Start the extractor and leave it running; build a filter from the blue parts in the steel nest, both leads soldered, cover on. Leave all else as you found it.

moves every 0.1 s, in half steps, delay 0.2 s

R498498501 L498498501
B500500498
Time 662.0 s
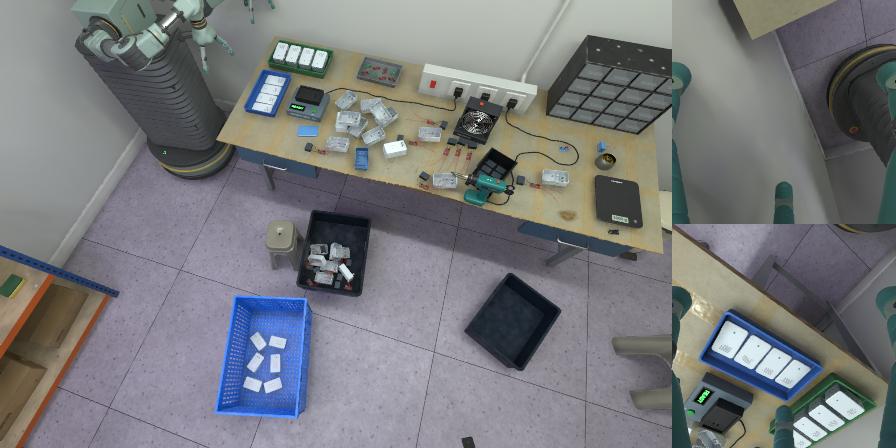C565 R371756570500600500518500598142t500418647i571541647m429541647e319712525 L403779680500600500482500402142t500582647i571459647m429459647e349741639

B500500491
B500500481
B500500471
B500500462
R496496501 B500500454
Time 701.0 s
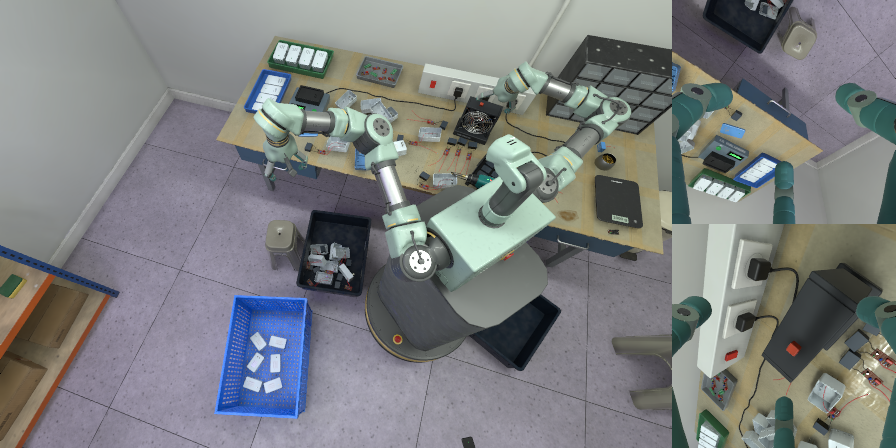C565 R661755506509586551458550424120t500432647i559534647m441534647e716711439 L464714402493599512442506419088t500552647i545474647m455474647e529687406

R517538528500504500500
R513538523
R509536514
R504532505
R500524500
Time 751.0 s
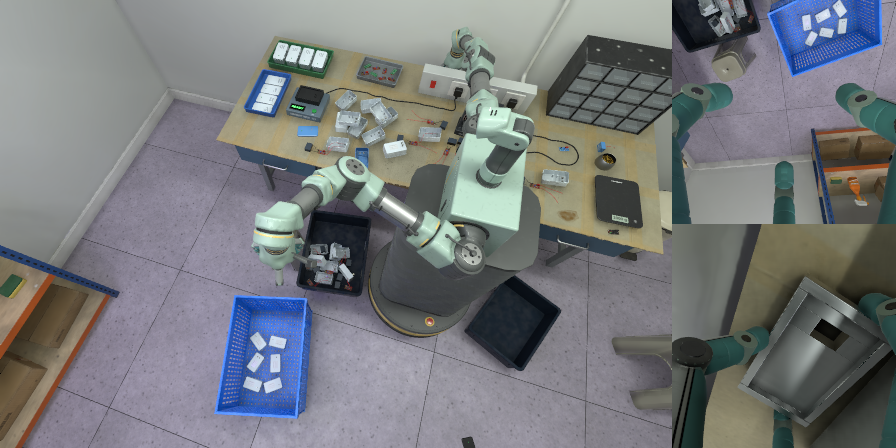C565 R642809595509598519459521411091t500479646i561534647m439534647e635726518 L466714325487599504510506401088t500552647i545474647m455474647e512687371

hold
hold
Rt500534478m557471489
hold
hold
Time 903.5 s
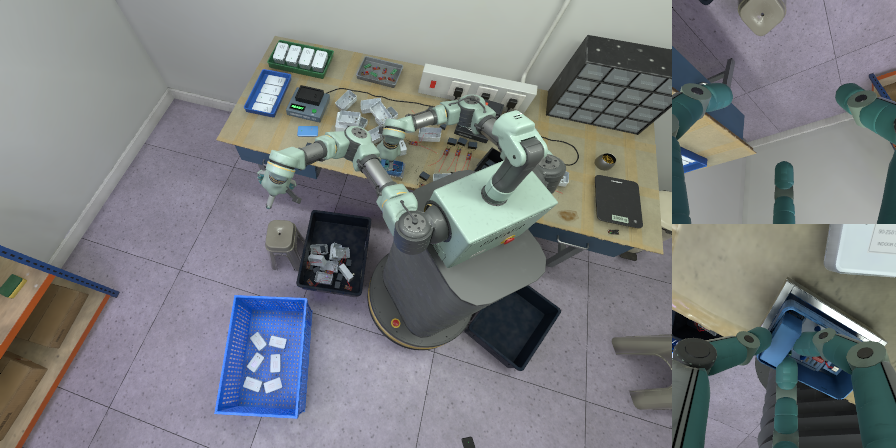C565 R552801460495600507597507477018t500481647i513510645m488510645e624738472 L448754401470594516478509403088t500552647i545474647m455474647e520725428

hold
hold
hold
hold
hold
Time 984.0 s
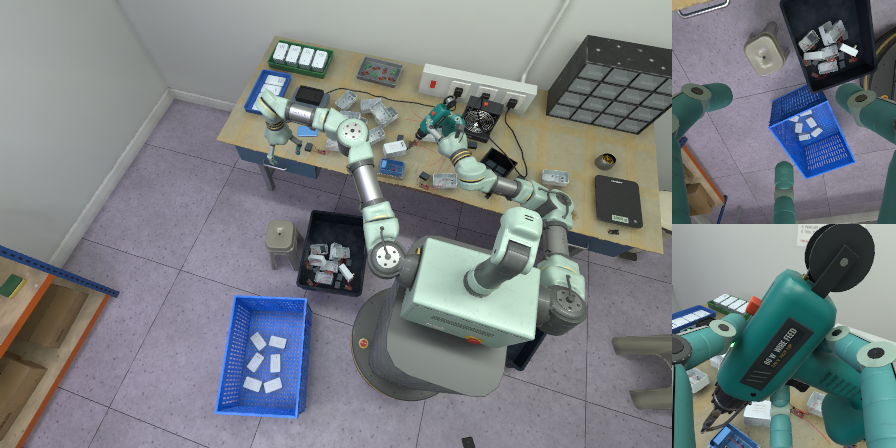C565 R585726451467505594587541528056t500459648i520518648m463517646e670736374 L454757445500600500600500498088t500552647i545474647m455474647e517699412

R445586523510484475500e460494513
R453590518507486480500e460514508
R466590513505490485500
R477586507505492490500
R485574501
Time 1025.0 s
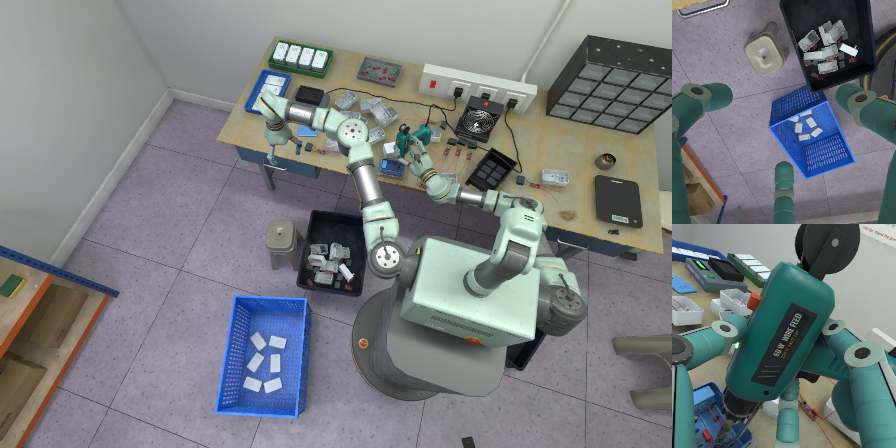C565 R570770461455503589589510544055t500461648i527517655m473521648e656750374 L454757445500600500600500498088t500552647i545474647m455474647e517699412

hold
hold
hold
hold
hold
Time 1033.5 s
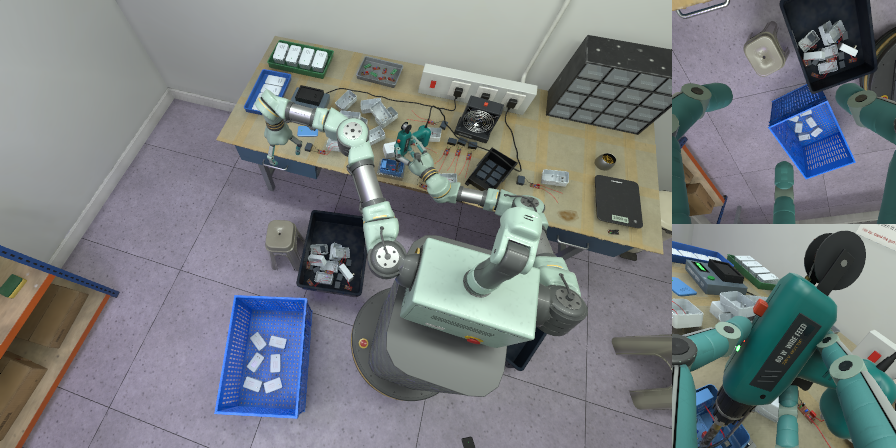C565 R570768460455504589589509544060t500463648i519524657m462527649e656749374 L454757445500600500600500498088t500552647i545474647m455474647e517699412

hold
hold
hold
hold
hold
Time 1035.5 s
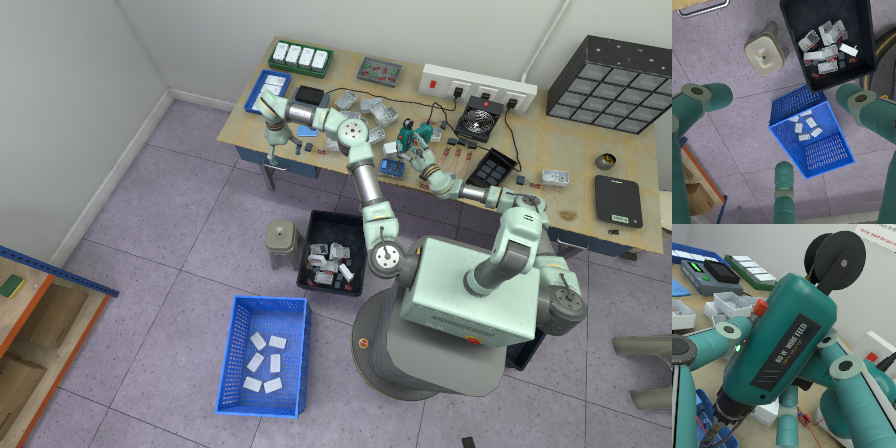C565 R572767464455503589589509544060t500463648i519525657m462527649e657747375 L454757445500600500600500498088t500552647i545474647m455474647e517699412

R508496510
hold
hold
hold
hold
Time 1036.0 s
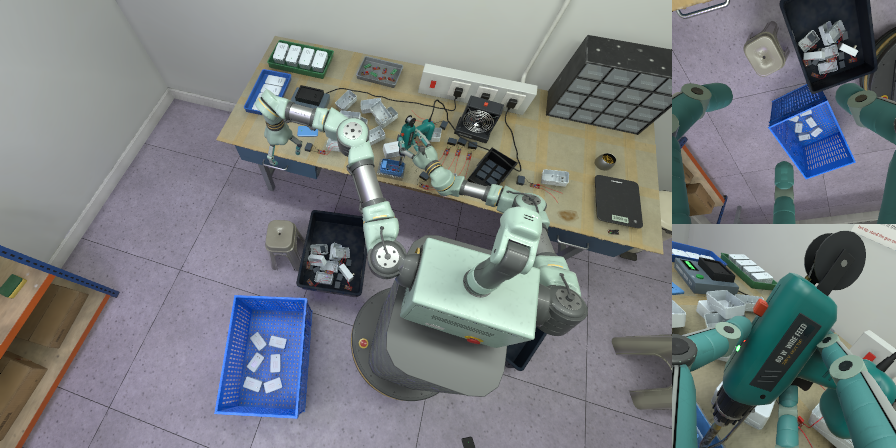C565 R574767467455504589589509544060t500463648i519525657m462527649e656746375 L454757445500600500600500498088t500552647i545474647m455474647e517699412

hold
hold
hold
hold
hold
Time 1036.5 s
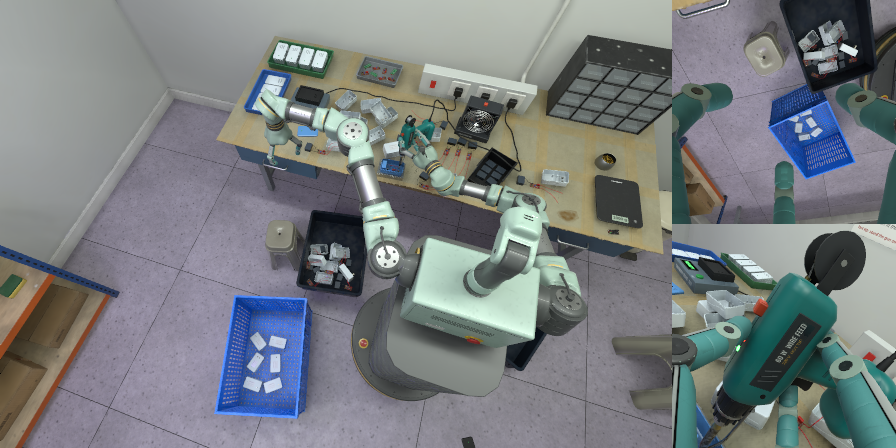C565 R574767467455504589589509544060t500463648i519525657m462527649e656746375 L454757445500600500600500498088t500552647i545474647m455474647e517699412

hold
hold
hold
hold
hold
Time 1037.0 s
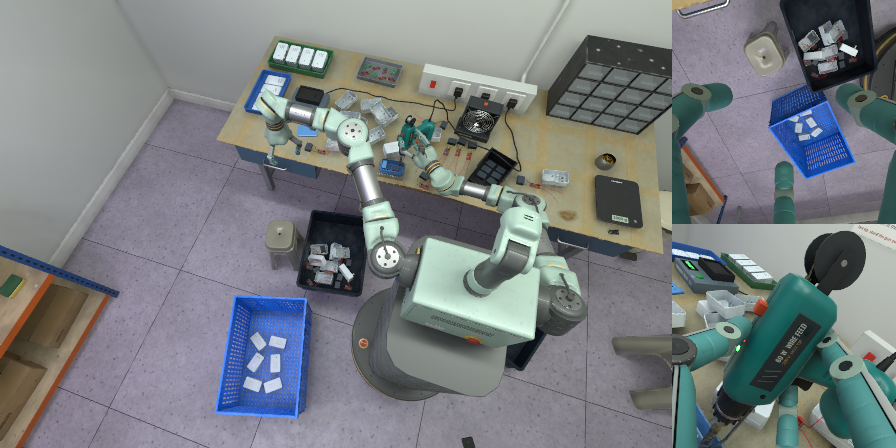C565 R574767467455504589589509544060t500463648i519525657m462527649e656746375 L454757445500600500600500498088t500552647i545474647m455474647e517699412

hold
hold
hold
hold
hold
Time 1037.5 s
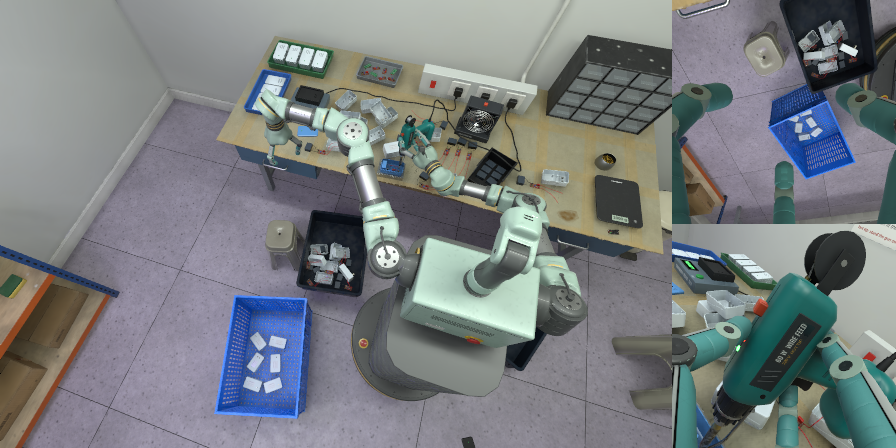C565 R574767467455504589589509544060t500463648i519525657m462527649e656746375 L454757445500600500600500498088t500552647i545474647m455474647e517699412

hold
hold
hold
hold
hold
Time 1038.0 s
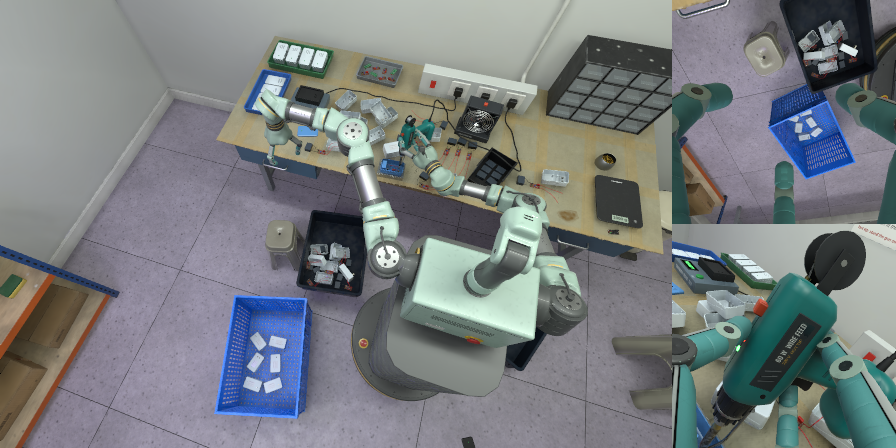C565 R574767467455504589589509544060t500463648i519525657m462527649e656746375 L454757445500600500600500498088t500552647i545474647m455474647e517699412

hold
hold
hold
hold
hold
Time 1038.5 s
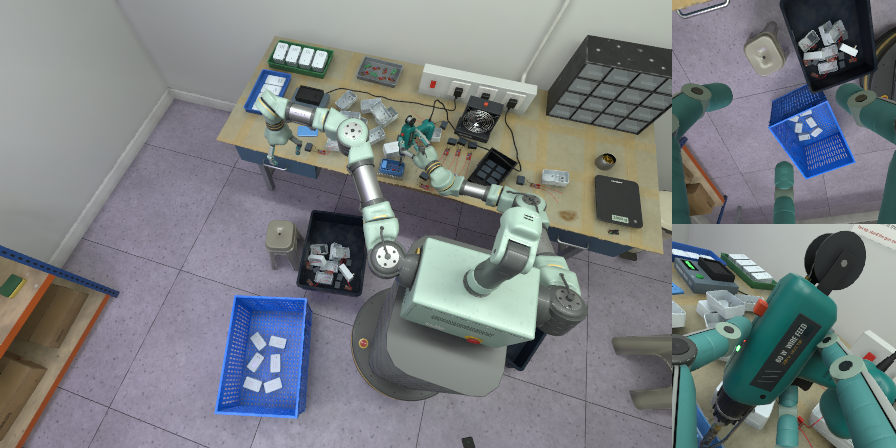C565 R574767467455504589589509544060t500463648i519525657m462527649e656746375 L454757445500600500600500498088t500552647i545474647m455474647e517699412

hold
hold
hold
hold
R501498497
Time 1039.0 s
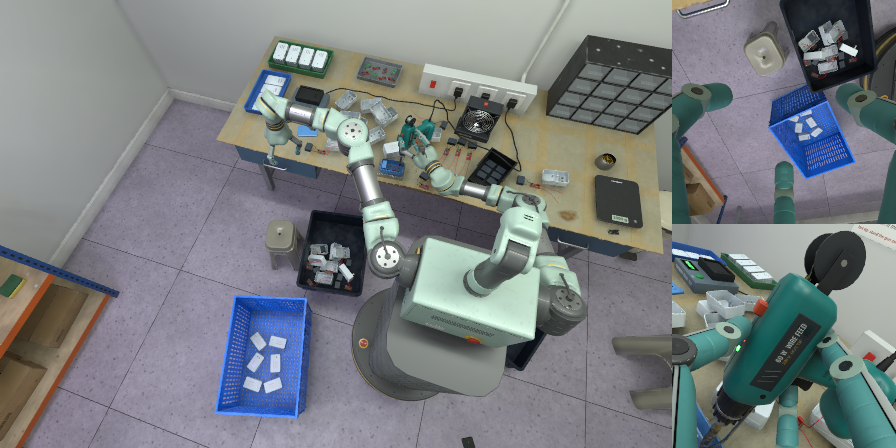C565 R574767467455504589589509544060t500463648i519525657m462527649e656746375 L454757445500600500600500498088t500552647i545474647m455474647e517699412

R501500497
R501504497
R503504497
R502504495
R502502495
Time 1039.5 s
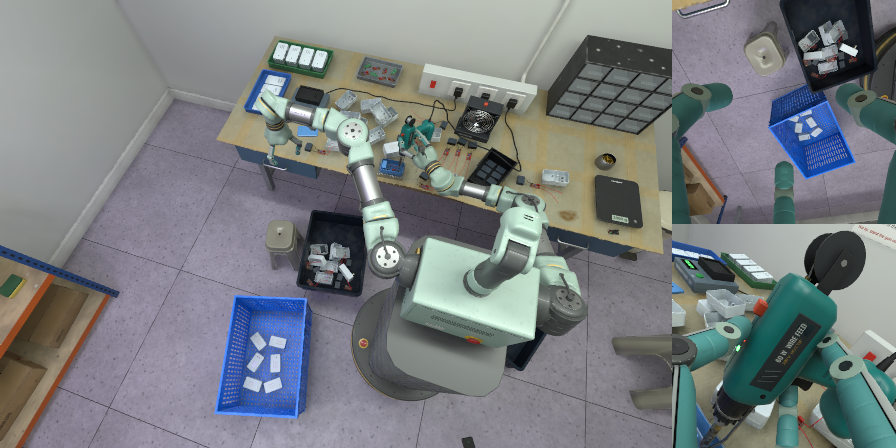C565 R574768467455504589589509544060t500463648i519525657m462527649e656747375 L454757445500600500600500498088t500552647i545474647m455474647e517699412

hold
R501498497
R501498497
hold
hold
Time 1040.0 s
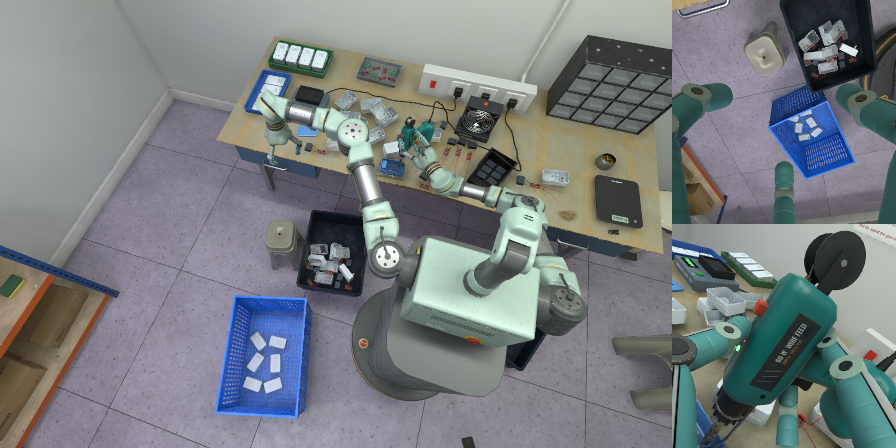C565 R574769467455503589589509544060t500464648i519525657m462527649e656748375 L454757445500600500600500498088t500552647i545474647m455474647e517699412

hold
hold
hold
hold
hold
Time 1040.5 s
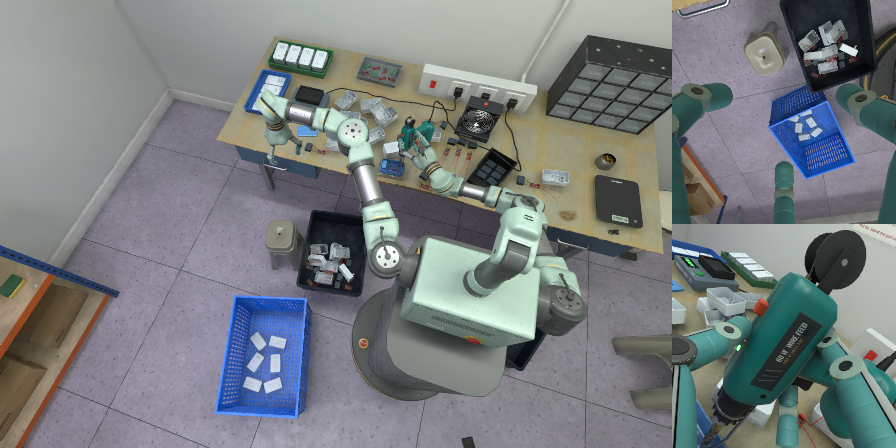C565 R574770467455503589589509544060t500464648i520525657m462527649e656748375 L454757445500600500600500498088t500552647i545474647m455474647e517699412

hold
hold
hold
hold
hold
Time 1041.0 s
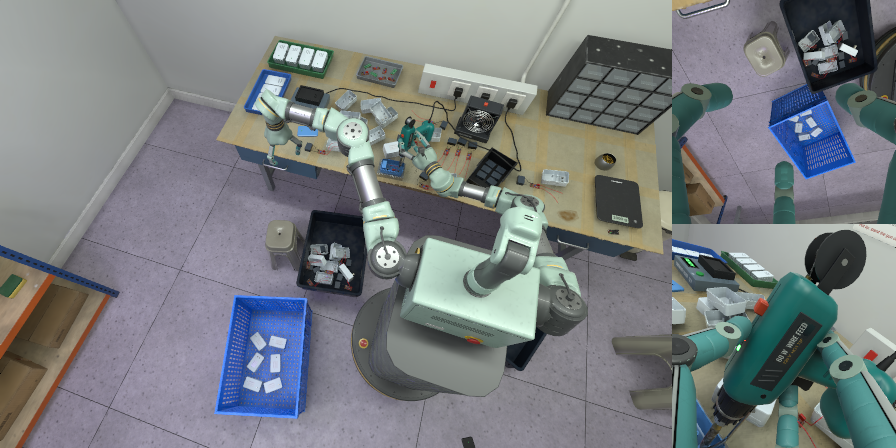C565 R574770467455503589589509544060t500464648i520525657m462527649e656748375 L454757445500600500600500498088t500552647i545474647m455474647e517699412

hold
hold
hold
hold
hold
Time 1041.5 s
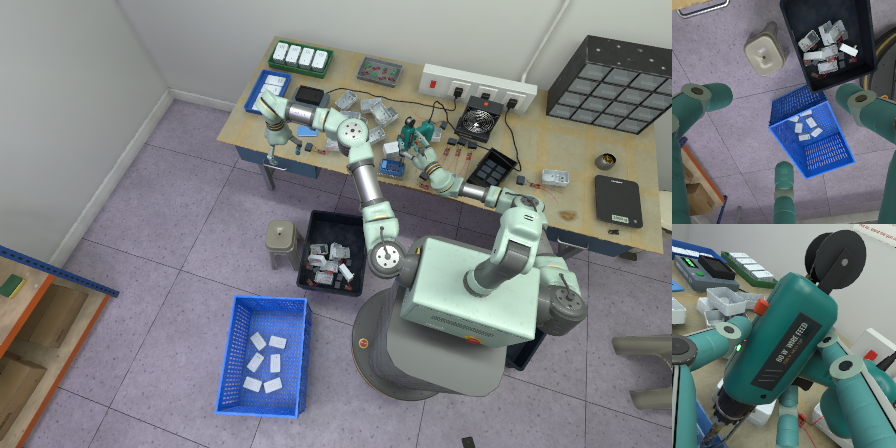C565 R574770467455503589589509544060t500464648i520525657m462527649e656748375 L454757445500600500600500498088t500552647i545474647m455474647e517699412

hold
hold
hold
hold
hold
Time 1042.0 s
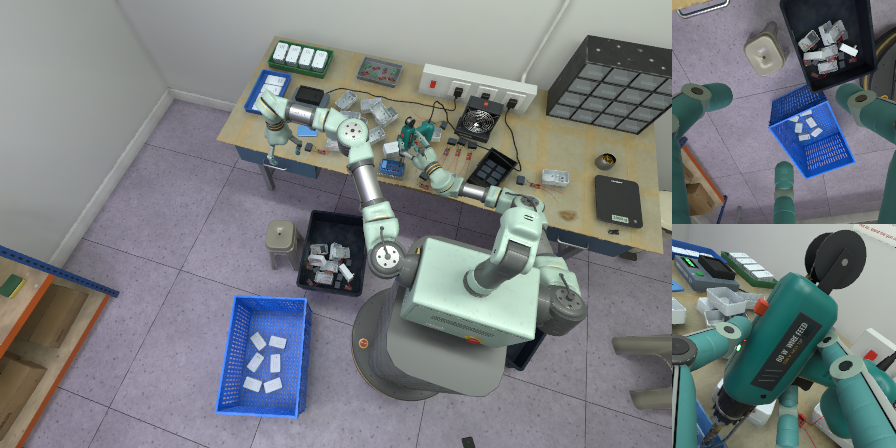C565 R574770467455503589589509544060t500464648i520525657m462527649e656748375 L454757445500600500600500498088t500552647i545474647m455474647e517699412

hold
hold
hold
hold
hold
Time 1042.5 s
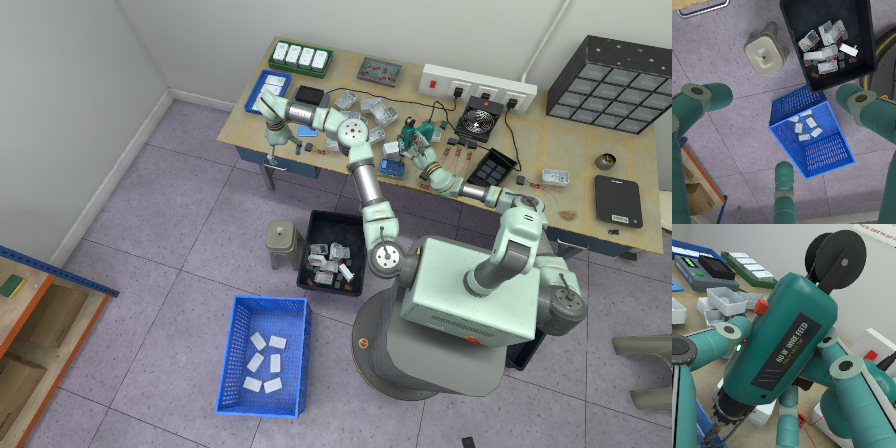C565 R574770467455503589589509544060t500464648i520525657m462527649e656748375 L454757445500600500600500498088t500552647i545474647m455474647e517699412

hold
hold
hold
hold
hold
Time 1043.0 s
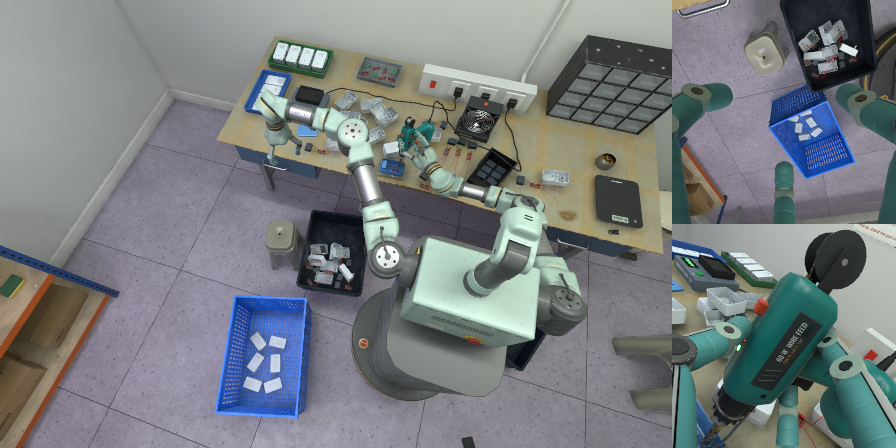C565 R574770467455503589589509544060t500464648i520525657m462527649e656748375 L454757445500600500600500498088t500552647i545474647m455474647e517699412

hold
hold
hold
hold
hold
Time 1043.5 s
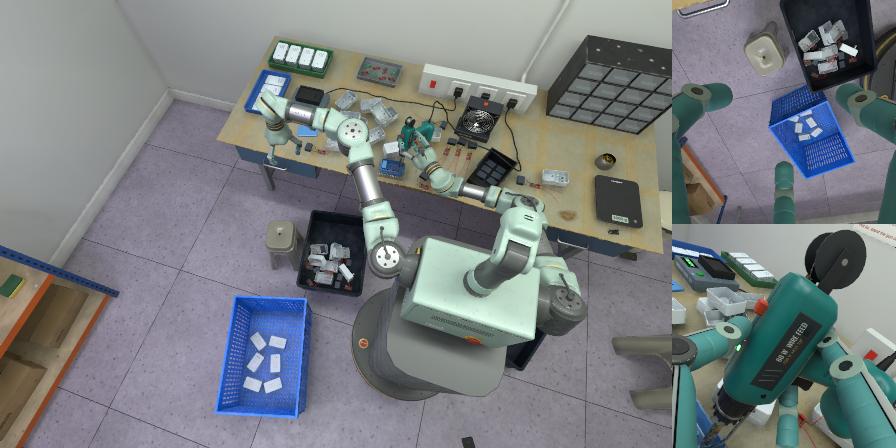C565 R574770467455503589589509544060t500464648i520525657m462527649e656748375 L454757445500600500600500498088t500552647i545474647m455474647e517699412

hold
hold
hold
hold
hold
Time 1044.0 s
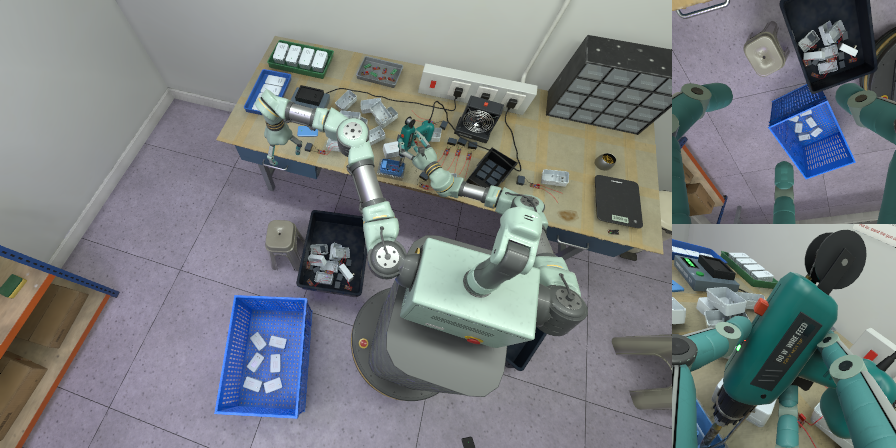C565 R574770467455503589589509544060t500464648i520525657m462527649e656748375 L454757445500600500600500498088t500552647i545474647m455474647e517699412

hold
hold
hold
hold
hold
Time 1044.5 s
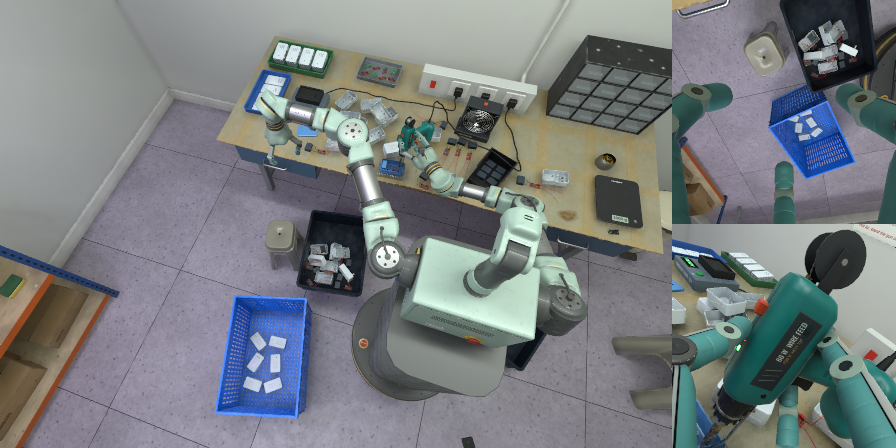C565 R574770467455503589589509544060t500464648i520525657m462527649e656748375 L454757445500600500600500498088t500552647i545474647m455474647e517699412

hold
hold
hold
hold
hold
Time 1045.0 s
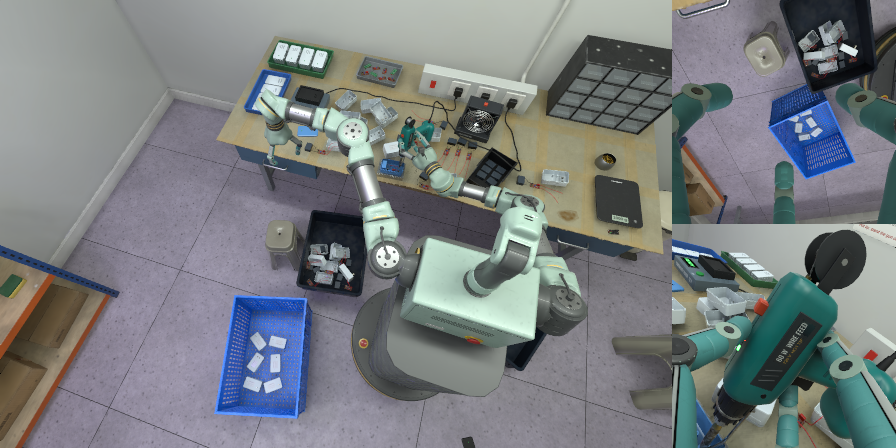C565 R574770467455503589589509544060t500464648i520525657m462527649e656748375 L454757445500600500600500498088t500552647i545474647m455474647e517699412

hold
hold
hold
hold
hold
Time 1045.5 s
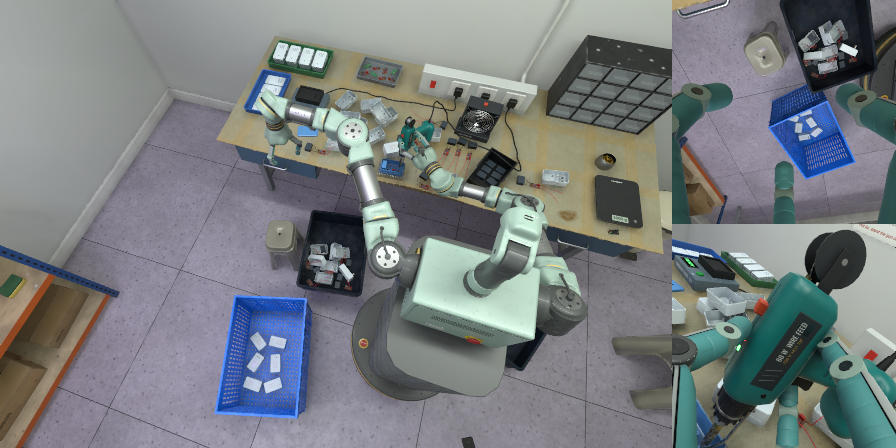C565 R574770467455503589589509544060t500464648i520525657m462527649e656748375 L454757445500600500600500498088t500552647i545474647m455474647e517699412

hold
hold
hold
hold
hold
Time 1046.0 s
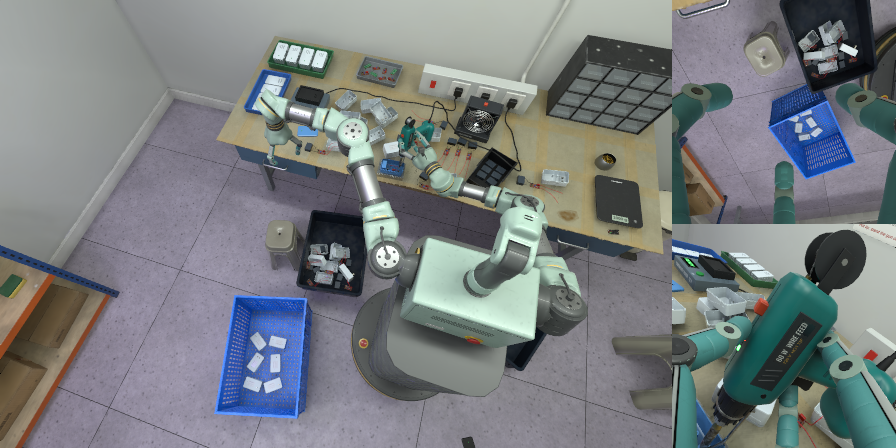C565 R574770467455503589589509544060t500464648i520525657m462527649e656748375 L454757445500600500600500498088t500552647i545474647m455474647e517699412

hold
hold
hold
hold
hold
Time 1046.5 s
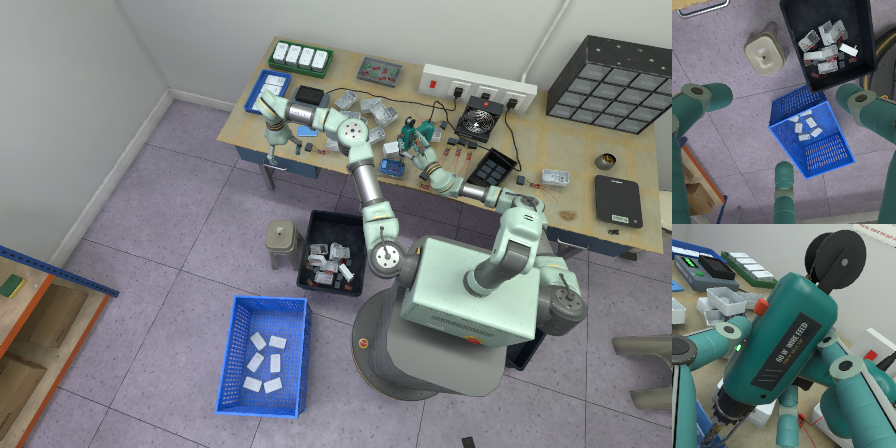C565 R574770467455503589589509544060t500464648i520525657m462527649e656748375 L454757445500600500600500498088t500552647i545474647m455474647e517699412

hold
hold
hold
hold
hold
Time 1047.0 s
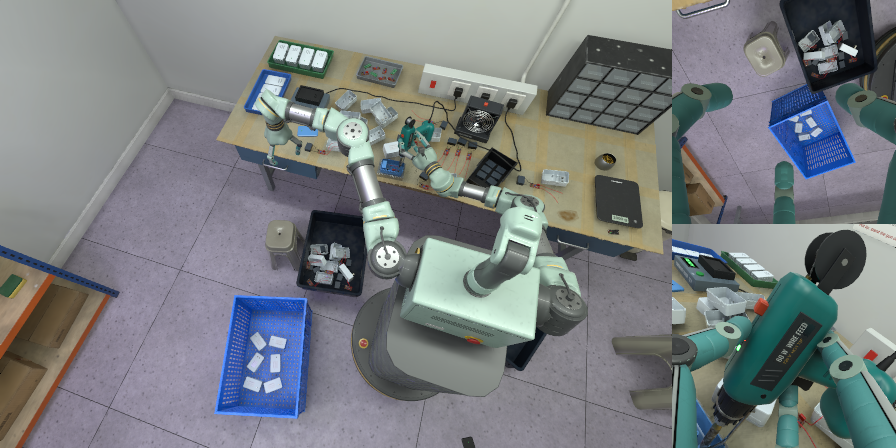C565 R574770467455503589589509544060t500464648i520525657m462527649e656748375 L454757445500600500600500498088t500552647i545474647m455474647e517699412

hold
hold
hold
hold
hold
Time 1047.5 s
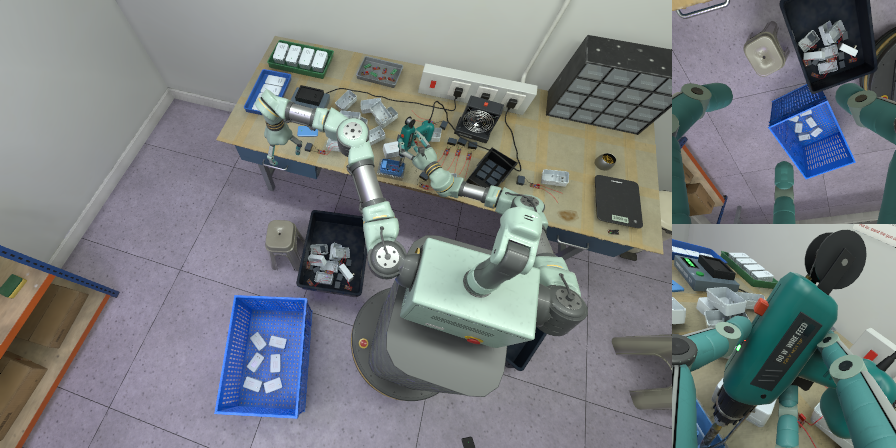C565 R574770467455503589589509544060t500464648i520525657m462527649e656748375 L454757445500600500600500498088t500552647i545474647m455474647e517699412

hold
hold
hold
hold
hold
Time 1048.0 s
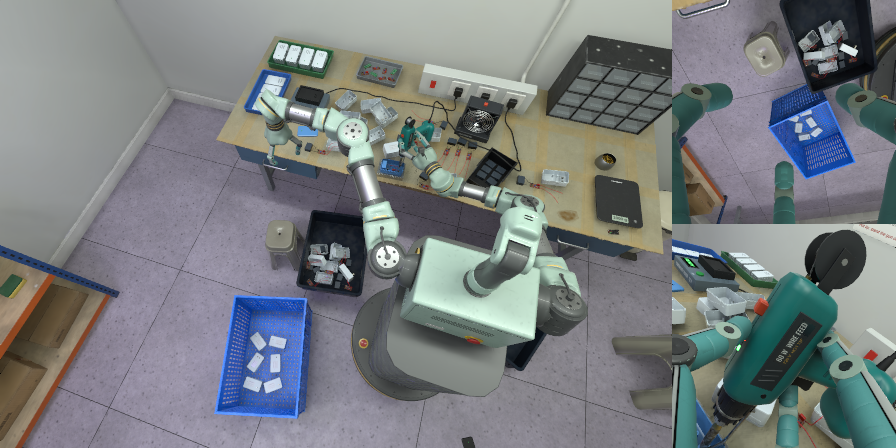C565 R574770467455503589589509544060t500464648i520525657m462527649e656748375 L454757445500600500600500498088t500552647i545474647m455474647e517699412

hold
hold
hold
hold
hold
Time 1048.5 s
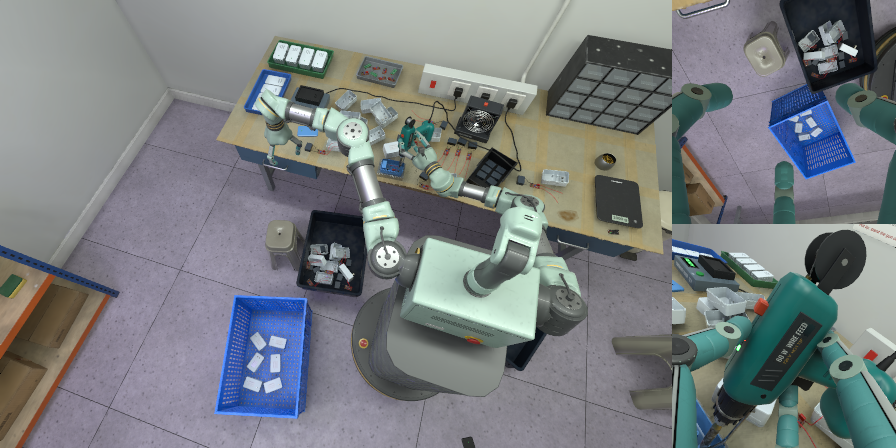C565 R574770467455503589589509544060t500464648i520525657m462527649e656748375 L454757445500600500600500498088t500552647i545474647m455474647e517699412

hold
hold
hold
hold
hold
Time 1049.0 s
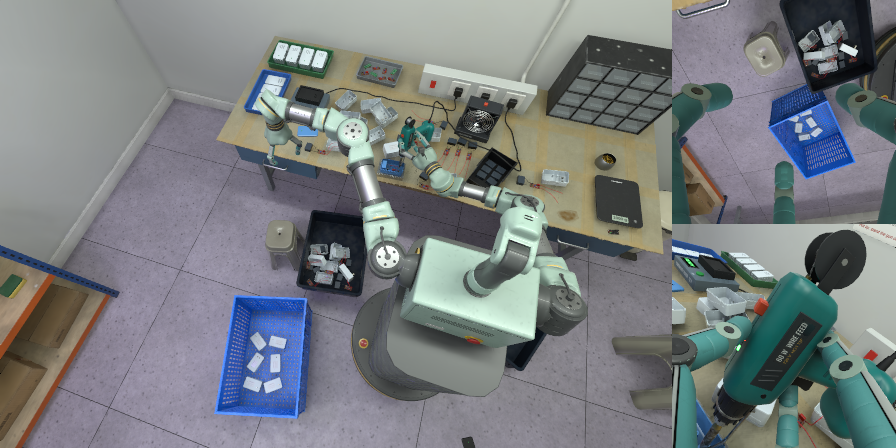C565 R574770467455503589589509544060t500464648i520525657m462527649e656748375 L454757445500600500600500498088t500552647i545474647m455474647e517699412

hold
hold
hold
hold
hold
